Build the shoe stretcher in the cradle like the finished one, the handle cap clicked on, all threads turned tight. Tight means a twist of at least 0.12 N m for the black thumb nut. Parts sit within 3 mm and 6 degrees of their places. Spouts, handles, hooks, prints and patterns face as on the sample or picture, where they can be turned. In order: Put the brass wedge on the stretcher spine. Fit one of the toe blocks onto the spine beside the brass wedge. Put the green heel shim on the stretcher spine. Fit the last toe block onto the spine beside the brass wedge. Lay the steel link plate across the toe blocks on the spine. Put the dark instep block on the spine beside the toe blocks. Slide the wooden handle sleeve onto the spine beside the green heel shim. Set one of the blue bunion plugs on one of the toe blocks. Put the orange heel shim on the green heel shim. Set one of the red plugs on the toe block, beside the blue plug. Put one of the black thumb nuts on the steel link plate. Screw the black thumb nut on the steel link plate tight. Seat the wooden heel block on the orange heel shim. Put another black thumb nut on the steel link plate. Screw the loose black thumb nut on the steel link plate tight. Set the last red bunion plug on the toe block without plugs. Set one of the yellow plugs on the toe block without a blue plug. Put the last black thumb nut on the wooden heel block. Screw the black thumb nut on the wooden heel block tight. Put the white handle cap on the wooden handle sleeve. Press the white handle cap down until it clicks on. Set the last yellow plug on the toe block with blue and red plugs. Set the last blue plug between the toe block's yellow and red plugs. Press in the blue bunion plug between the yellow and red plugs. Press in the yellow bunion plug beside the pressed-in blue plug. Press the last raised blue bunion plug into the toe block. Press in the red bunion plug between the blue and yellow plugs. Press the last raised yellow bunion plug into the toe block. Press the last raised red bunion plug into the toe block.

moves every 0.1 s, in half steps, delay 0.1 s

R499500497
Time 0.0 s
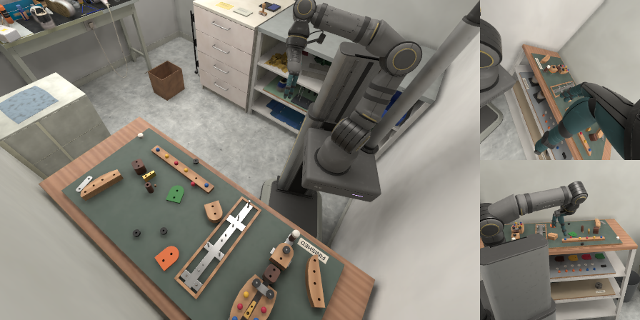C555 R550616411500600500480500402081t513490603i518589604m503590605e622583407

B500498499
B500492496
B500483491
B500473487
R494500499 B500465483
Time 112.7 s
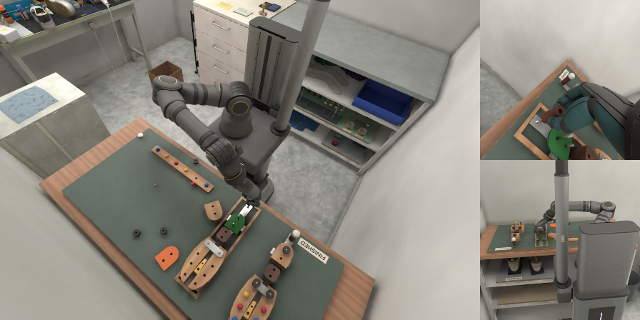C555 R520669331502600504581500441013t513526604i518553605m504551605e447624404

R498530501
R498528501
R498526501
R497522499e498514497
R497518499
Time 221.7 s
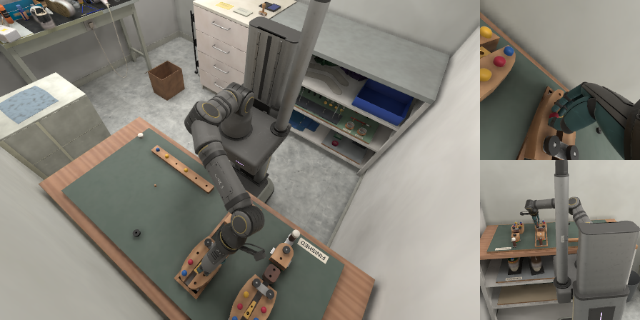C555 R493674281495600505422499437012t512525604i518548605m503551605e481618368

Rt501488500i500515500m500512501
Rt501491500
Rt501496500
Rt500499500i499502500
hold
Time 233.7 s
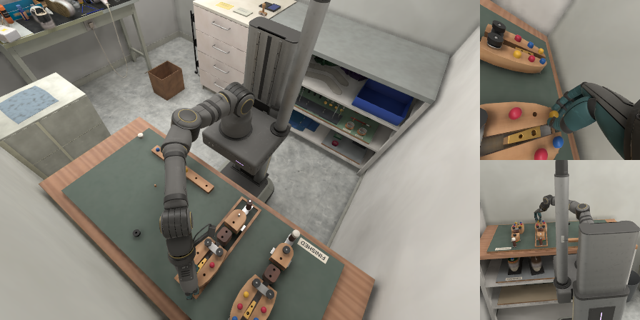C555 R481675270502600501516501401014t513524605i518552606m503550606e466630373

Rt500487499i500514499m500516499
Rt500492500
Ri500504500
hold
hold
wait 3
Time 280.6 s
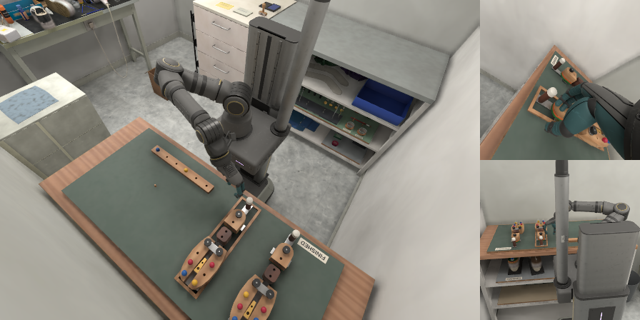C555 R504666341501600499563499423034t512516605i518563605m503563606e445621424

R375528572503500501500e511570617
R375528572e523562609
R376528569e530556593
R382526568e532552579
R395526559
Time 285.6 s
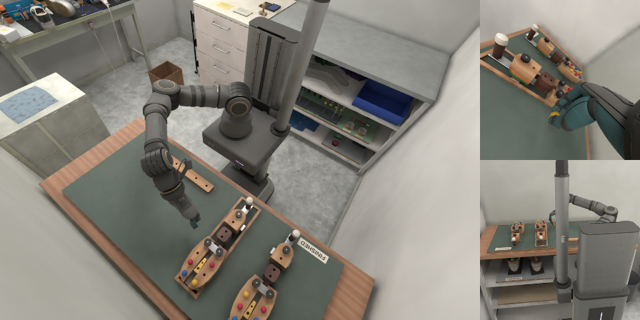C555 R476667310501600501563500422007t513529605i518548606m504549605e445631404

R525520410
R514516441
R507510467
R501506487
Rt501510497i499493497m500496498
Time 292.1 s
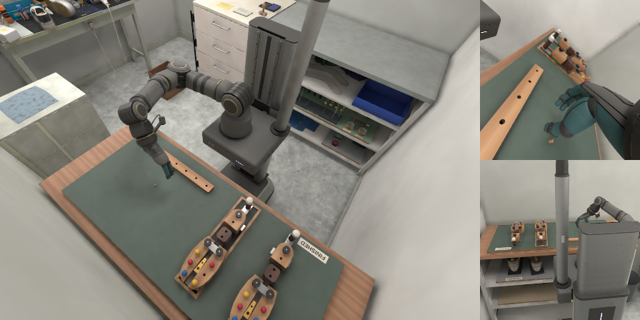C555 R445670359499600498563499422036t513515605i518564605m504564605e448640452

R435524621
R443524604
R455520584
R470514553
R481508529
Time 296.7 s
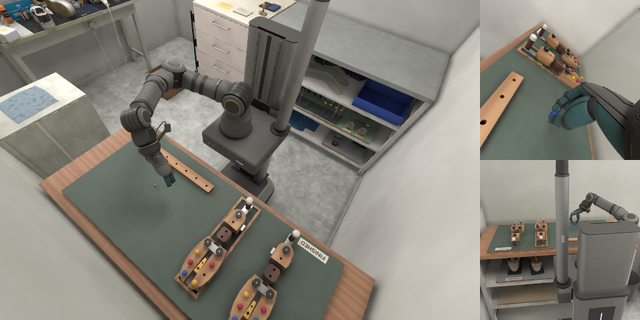C555 R454664341500600501555501416007t513530605i518550605m504549605e444632440

R564500375497508499500
R563500373497508499500e506480384
R563502373497508499500e515484380
R563500373498510501500e526486378
R564500375498510501500e537488381
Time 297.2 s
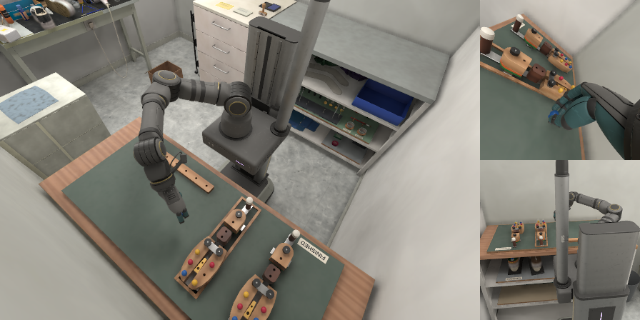C555 R470664310501600500548500413007t513530605i518550605m504549605e446625408

R562500376498510501500
R561504377498508501500
R558508381498508501500
R550522398498508501500
R540534419
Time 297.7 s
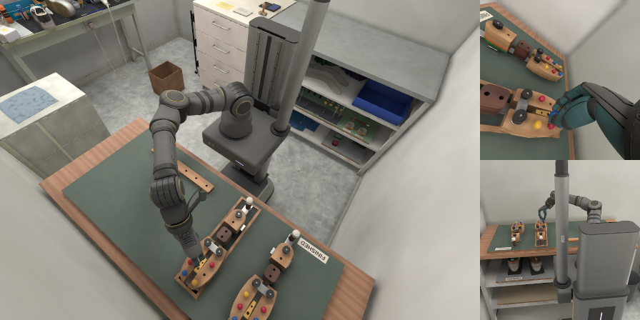C555 R483665285501600500543500410007t513530605i518550605m504549605e456624387

R526536448498504501500
R512526471
R502514489t503513496i499491497
Rt503511497i499492498m500496498
hold
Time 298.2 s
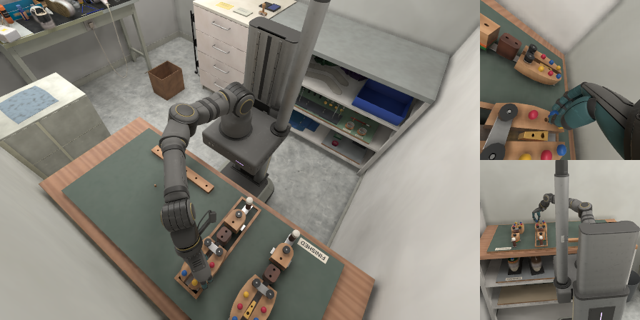C555 R488670275500600500541500409007t513530605i519550605m504549605e464628376

R498500501
hold
hold
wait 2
R498498504
Re496508501
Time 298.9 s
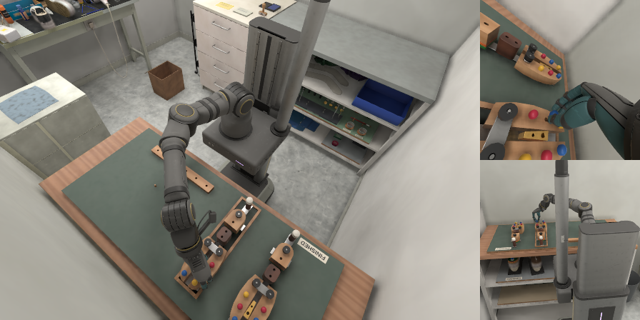C555 R488671275500600500541500409008t514529605i518550606m504548605e464628376

hold
hold
Rt500511496m500497499
hold
R498500501502500499500
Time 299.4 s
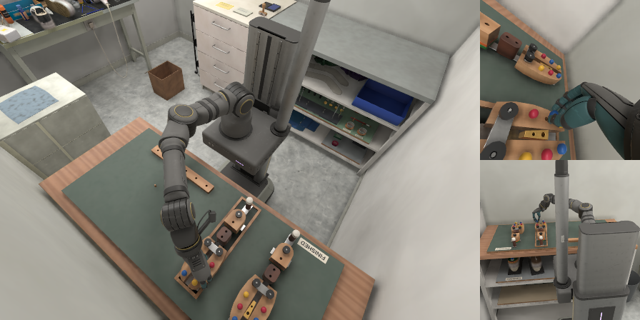C555 R488671276500600500541500409008t514529605i518550606m504549605e463629376

R498504501502502496500
R497506499504502495500
R496508501506502494500
R496508501
R497508502
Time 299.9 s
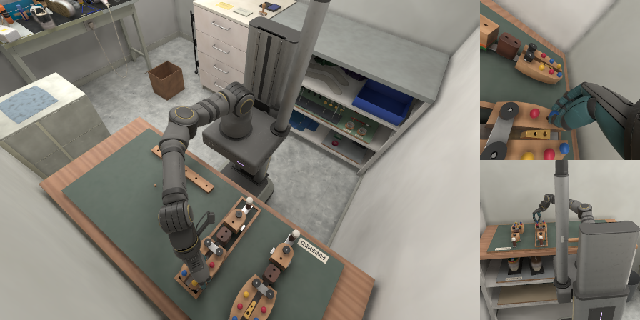C555 R487672276503600503540501408008t513529605i518550606m503549605e464630375

R498510501
R500508500
R500508500
R500508500
hold
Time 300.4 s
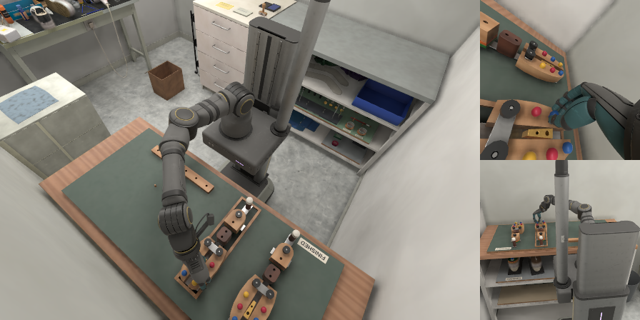C555 R487674276503600503540501408008t513529605i518550606m503549605e464631375

R498504501
Rt502512496i499491496
Rt502513496i499490496m500496498
Rt502515495
hold
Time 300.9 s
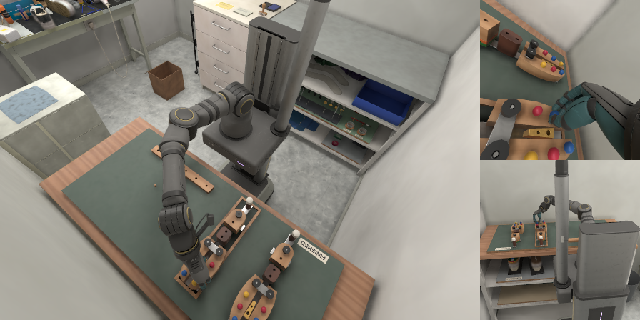C555 R487675276503600503540501408007t513529605i518550605m503548605e464631375

Rt501507498i499495498m500498499
Rt500499500i499500500m501500500
Ri500501500m500501500
Rt500499500i500501500m500502500
Rt500498500i500502500m500503500
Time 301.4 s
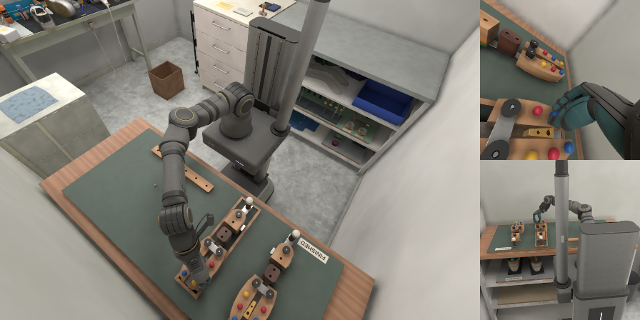C555 R487675276503600503540501408011t513527605i518551606m503550605e464631375

Rt500497500i500503500m500503500
Rt500496499i500504499m500504500
Ri500502499
Rt500499499i500501500
hold
R498494501
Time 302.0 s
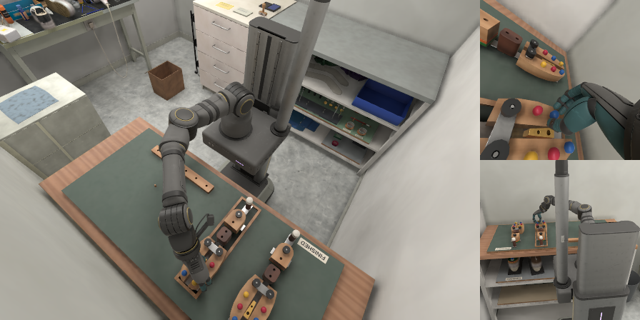C555 R487675276503600503540501408018t513524604i518555605m503554605e464631375

R498484501
R498476501
R501472502
R501476502
hold
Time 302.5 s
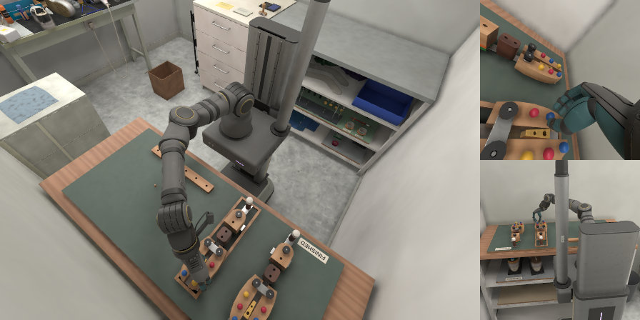C555 R487671276503600503540501408018t513524604i518555605m503554605e464630375

hold
R498498501
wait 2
R501500502498498501500t500504500i500495500m500495500
R501504502496498505500
R501504502494498506500i500495500
R501504502496500505500t500503500i500495500m500495500
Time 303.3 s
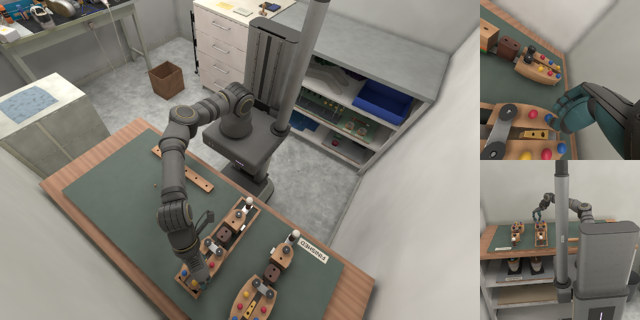C555 R487670276502600502541501409012t513526604i518552605m503551605e464629375

R500504500t500503500i500495500m500495500
R500508500i500494500m500495500
R501512502t499503501i499494500m500495500
R499516503t499503500m500496500
R499518503t500504500
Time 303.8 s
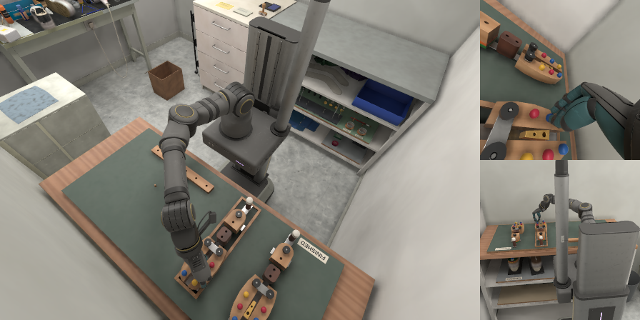C555 R488672276500600500541500409002t513530604i518544606m503544605e464629376

R499522503t500505500
R501522502t500505500
R501520502t500503499i500497499m500501501
Rt501507497i500493497m500499500
R501518502i500493498
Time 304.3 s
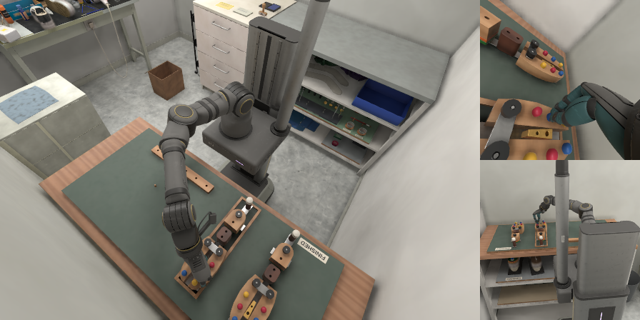C555 R488674276500600499541499409000t513533605i517543606m503540603e463629376

R499508503m500500501
R499494503
R501484502
R500474500
R487474492t501507498
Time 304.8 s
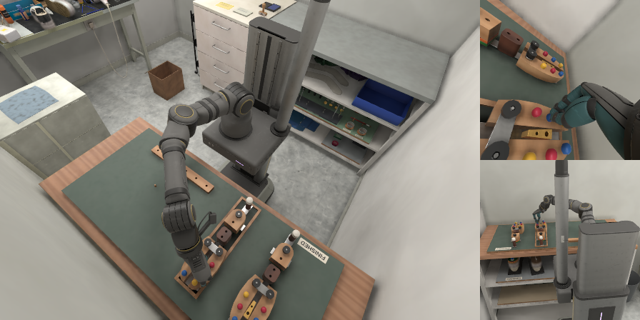C555 R488673276500600500541500409000t513534604i518541605m503540604e464629376

R475480480t501508498
R468492473t501509497i499494497m500499499
R468502473t501510496i498493497m500498499
R479508483t501511496
R488510493t502511496i498492497
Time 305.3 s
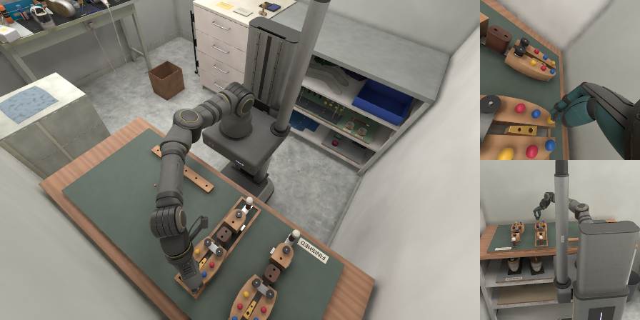C555 R482670271500600501541500409000t512536604i518541605m503540604e468630372

R497514499t501504499i500496499m501500500
R500518500t501501499i501497499
R500520500i501498499e496516501
R500522500t501505498i500497499
R498520501t501511497i499494498m500499500
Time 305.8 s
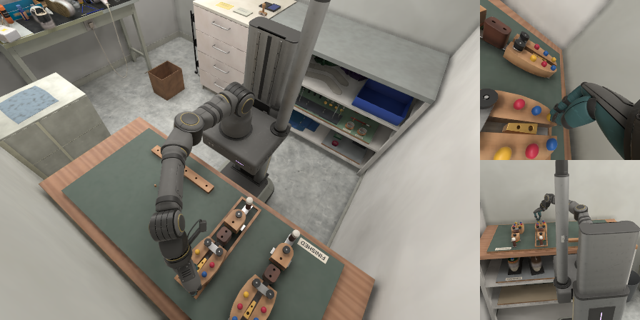C555 R482674270500600500541500409000t512533604i518540605m504539603e468632371

R499520503t502514495i499492496m500498499
Rt501510497i499493497m500499501
R498518501t501506498i499494498m500500501
R498506501
R498496501
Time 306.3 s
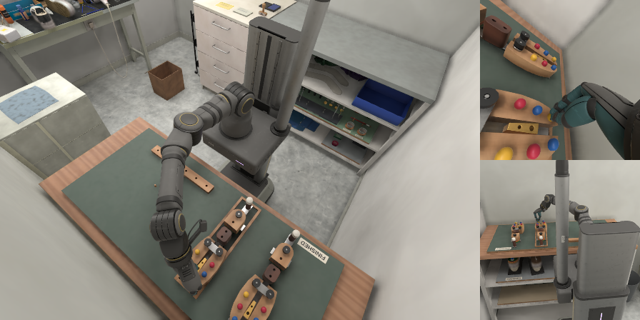C555 R482674270500600500541500409000t512535604i519541605m504538603e468633371

R500484500
R498476501
R492476505i499496498m499500500
R481482515t501507497
R469490522t501509497i499494498m500499499
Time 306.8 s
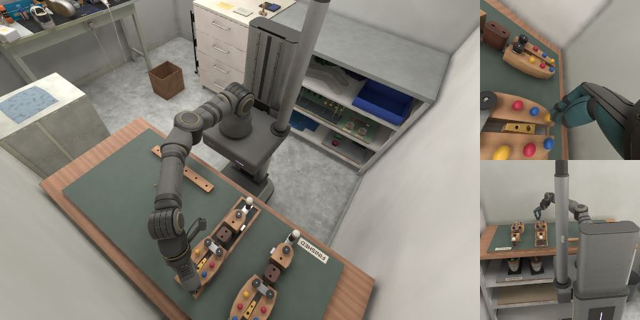C555 R481670271500600500541500409000t512535604i518541605m503539604e468631372

R464496528t501510496
R464502526t502511496i498492497
R471506521t502511496m500498499
R483508514t501504499i499496498m500500501
R493510507t501501499i500498499m500501500
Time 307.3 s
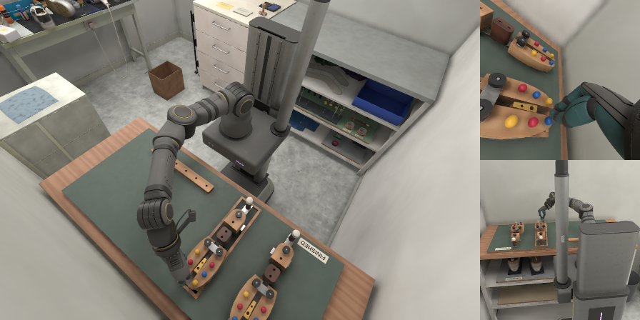C555 R474671276500600500541500409000t512536604i517541605m503540604e463630376

R497512502
R498514501
R500518500t501503499
R500520500i501500500m500500501
R500520500
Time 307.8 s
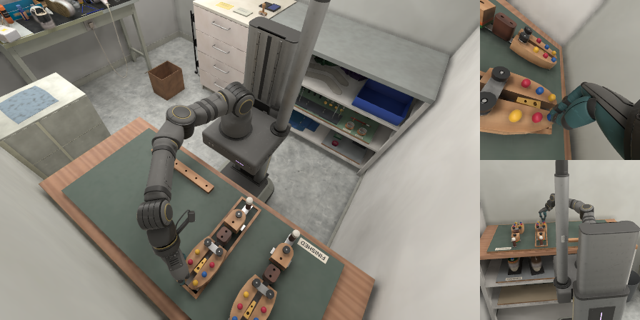C555 R474674276500600500541500409000t512533604i518540605m504540604e462631377

R498520501t501506499i500499500m500500501
Rt502511496i499496498m500499500
R498516501t501507498i499496498m500500501
R498506501e498508501
R498496501e500504500
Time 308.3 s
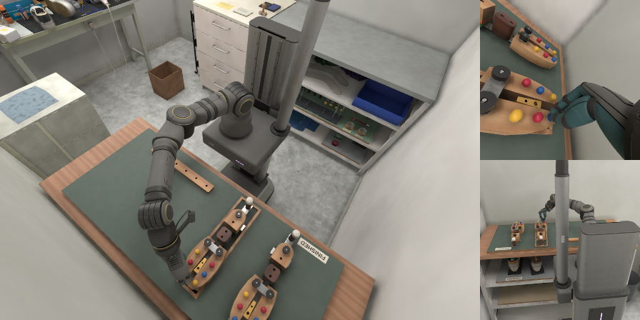C555 R474674276500600500541500409000t512534604i519542605m504538603e462631377

R500484500t501507498i498494498
R501476502
R507474514i499496498m500501500
R511480528t501508498i499495498m500500499
R516492540t502509497i499495498
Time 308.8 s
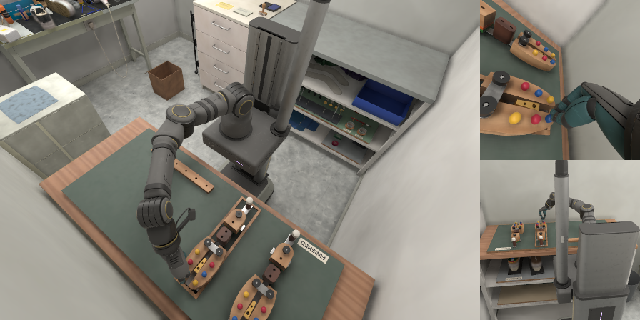C555 R475670278500600500541500409000t512535604i518540605m504540604e461630378

R515500541t502510497i499495498
R511504528t502511496i500494497m500498499
R504502514t503512495i500493497
Rt503513495m500497499
Rt502503499i499500500m500500501
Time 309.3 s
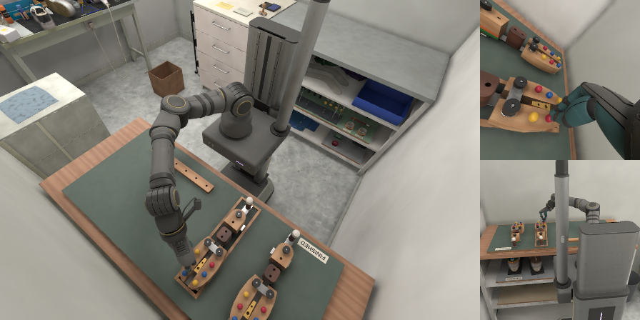C555 R477670284500600500541500409000t511536604i518539604m503540604e457627384

Rt501501500i500502501m500501501
Rt501501499
hold
hold
R500504500t501503499i500498499m500499499
R500508500
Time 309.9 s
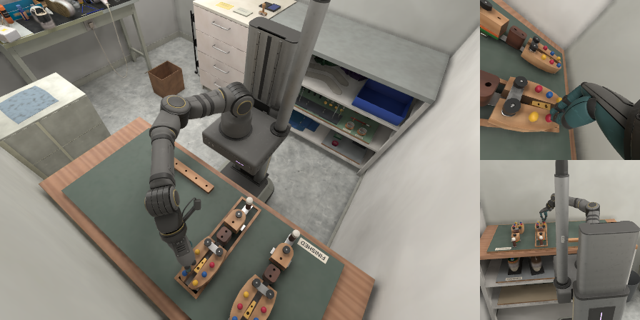C555 R477670284500600500541500409000t512535604i519542605m503541605e457627384

R500512500
R498514501
R498518501
R500522500e496516501
R500522500t501507498i499494498m501497500
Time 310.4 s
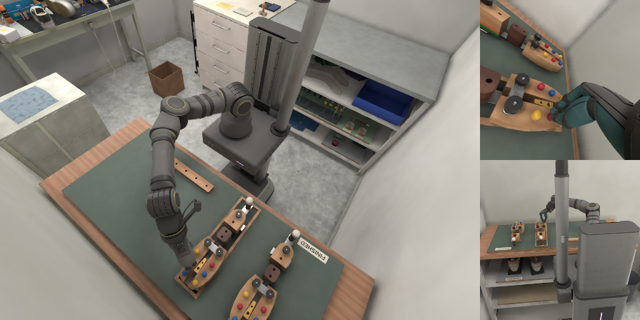C555 R477673284500600500541500409000t512535604i519542605m503540604e456628384

R500520500t501506499m500498501
Rm500499501
R500516500i498494497
R500506500i498494498
R500496500
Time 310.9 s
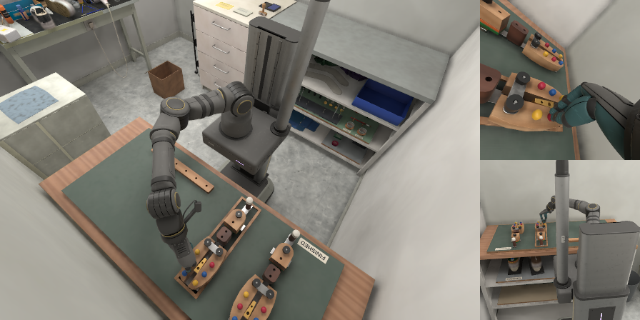C555 R477674284500600500541500409000t512535604i519541605m504537603e456630384

R500486500
R501478502t501503499i498498499m500503501
R507476514
R514480529t501508497i499495498m500500499
R521492539t502512496i499492497m500498499
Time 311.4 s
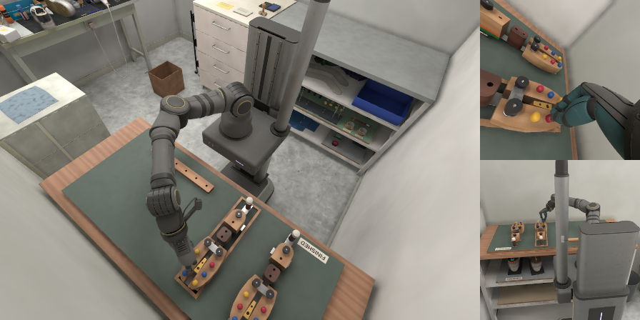C555 R478670286500600500541500409000t512536604i518542605m503541605e455627386

R522500538t502512496m500497499
R515508526t502512495i499491496m501497498
R506510513t502508497i499493497m501498499
R501512502t502505498i499495498m500499499e496512501
R499514498t501501499i499498499m499500500
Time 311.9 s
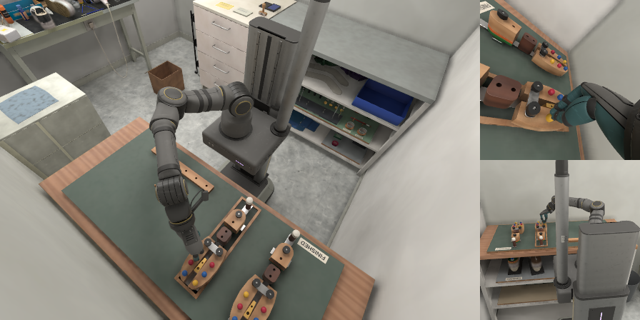C555 R481672291500600500541500409000t512537604i518542605m504541605e453625390

R499518498i500498499
R499522498t501504498i500496498
R500522500t502510496i499493497m501498499
R498520501t502511497i498489496m501496500
R498520501t501506499i499492498m501498501
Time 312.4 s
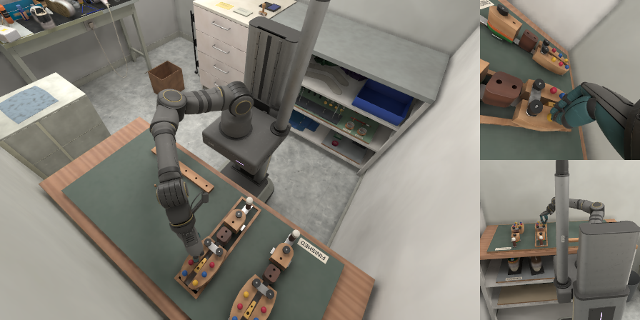C555 R481674290500600500541500409000t512536604i518542605m503539603e453627390

R497518499
R497508499m500500501
R498496501
R498486501t501502499i499500500m499504501
R502480499i499501500
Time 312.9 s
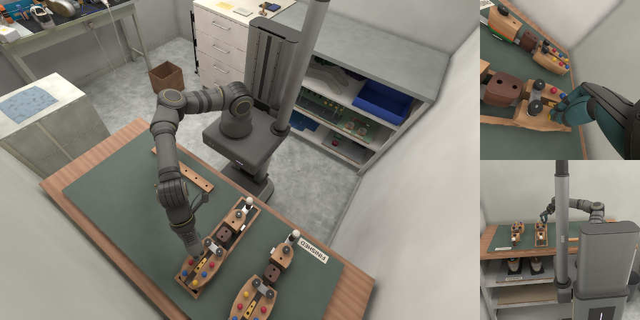C555 R481673290500600500541500409000t512534605i518540605m504539605e453626390

R511478491t501503499i499500500m500502500
R522482483t502510497i499495498m500499499
R539490472t502513496i499493497m501497499
R550496463
R549502466t502510496i499494497m500498499e529506460
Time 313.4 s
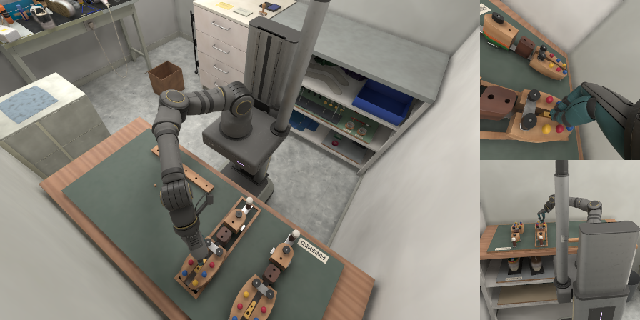C555 R488670286500600501541500409000t511536604i518540605m504540605e457624385

R539504472t502507498i499497499m500499499
R522508483t502505498i500499499
R509508492t502502499i501501500m500501500
R502512499t501502499
R498512501
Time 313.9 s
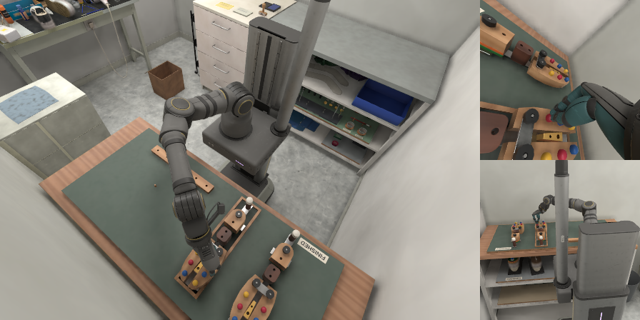C555 R493672282500600501541500409000t511535604i518540605m504541605e460626380

R498518501
R500522500t501505498i500499499m500499500
R500520500t502509497i499496499m500498500
R499520503t502512495i499492496m500495499
R499520503t502507498i499495498m500497501
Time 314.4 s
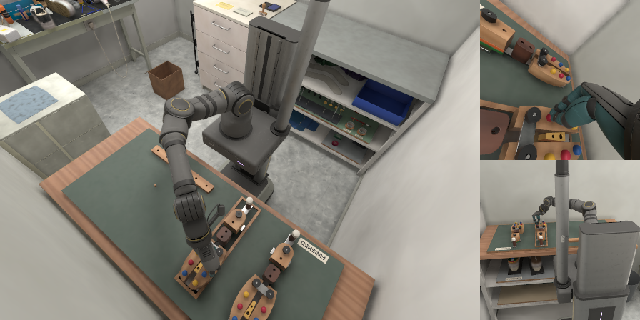C555 R493674282500600500541500409000t511535604i518540605m503540604e460626380

R499518503t502508498m500498501
R500506500
R500494500
R500476500
R500462500t501501500i499500500m500504501
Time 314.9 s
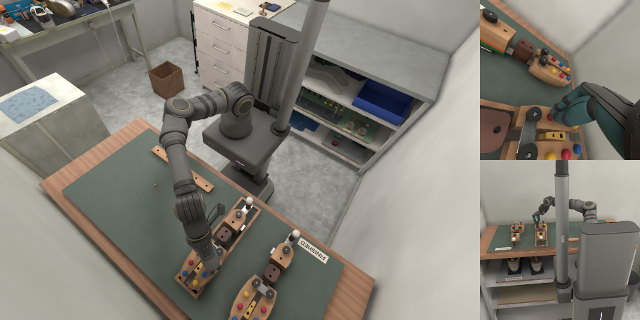C555 R493673282500600500541500409000t512536604i519540605m503538605e460626380

R498466501t501501500i499501500
Ri499500500
Rt502507498i499496499m500499499
Rt502508497i499496498
Rt502509497i499495498m500498499
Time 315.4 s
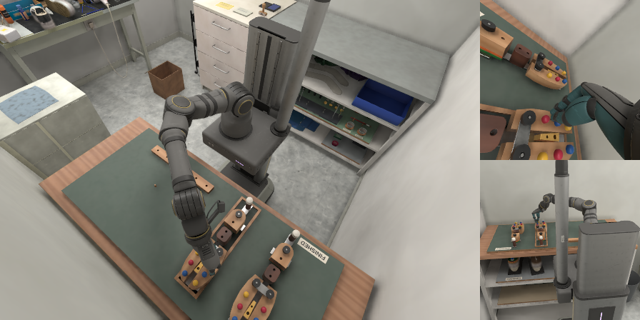C555 R493669282500600500541500409000t512536604i518542605m503541605e461624381

Rt502511496i499492497m501497499
Rt502509497i500493498m501498499
Rt501502499i500498499m500499500
Rt501500500i500499500m499500500
Ri500501500
Rt501502499
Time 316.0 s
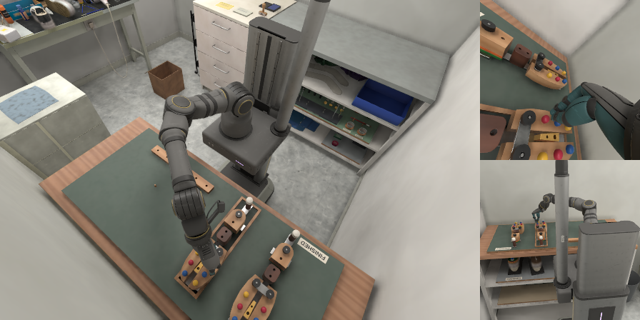C555 R493669282500600500541500409000t511535604i518541605m503541605e461624381

Rt501502499m501500500
hold
Ri500501500
Rt501503499i501500500
Ri501500500m500499500
hold
Ri500501500m500499499
hold
Rt500502499
hold
Rt501503499
Ri500501500
R497496502t501501499i501503501m500502500
R493490504t500490501i501513503m500512502
R483474514t500478500i501526502m500524502e490496514
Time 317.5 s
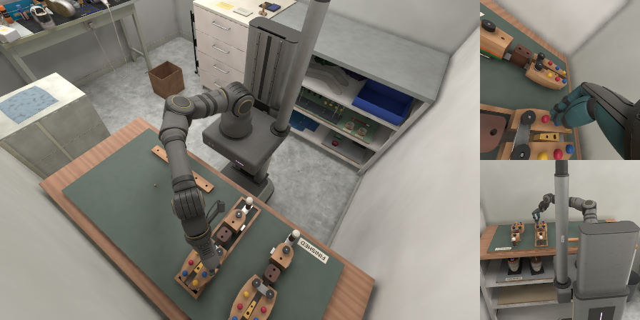C555 R493668282500600500541500409000t511534604i519541605m504542605e461624381

R464454526t500476500i500527500m500524500e481492526
R444436542
R427424552t501492500i499509498
R423428557
R430442553
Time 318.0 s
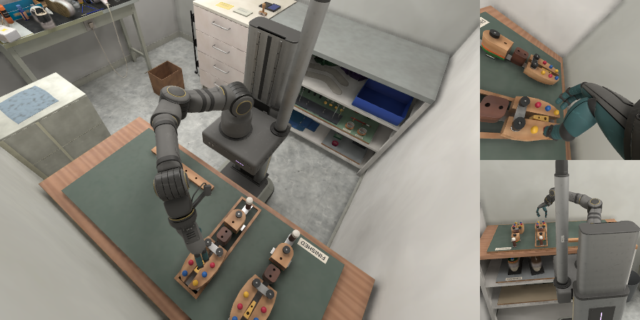C555 R482656290500600500541500409045t512510604i519568606m504567605e456621387

R445462540
R466482525500500500500t501501500i499499500
R482494512
hold
hold
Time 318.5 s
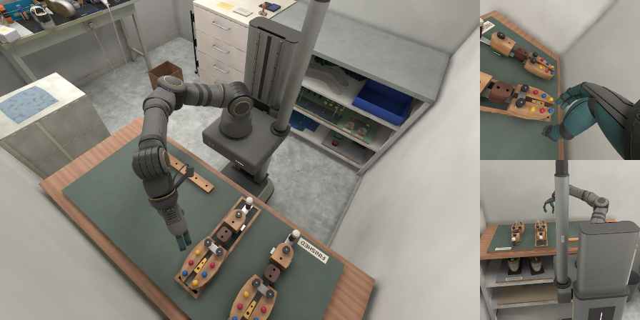C555 R473650297500600500541500409045t513510604i518568606m504568605e453618396

hold
hold
hold
hold
hold
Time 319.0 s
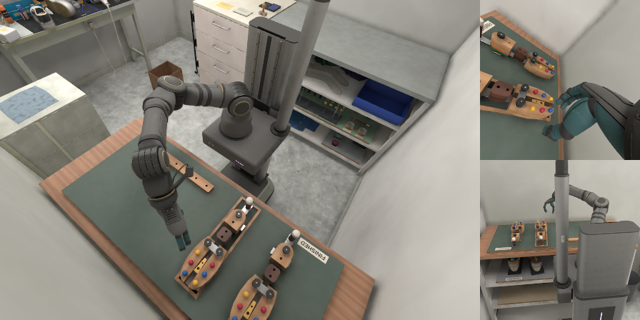C555 R473650297500600500541500409045t513510604i518568606m504568605e453618396

hold
hold
hold
hold
hold
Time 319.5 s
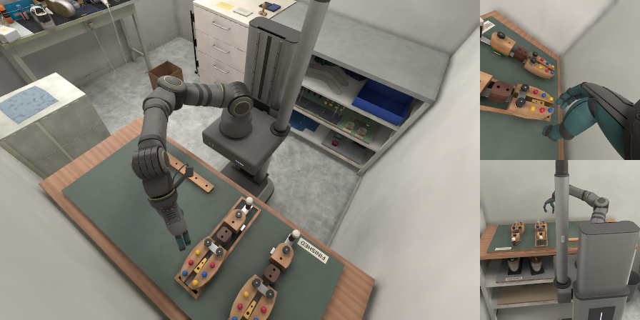C555 R473650297500600500541500409045t513510604i518568606m504568605e453618396

done
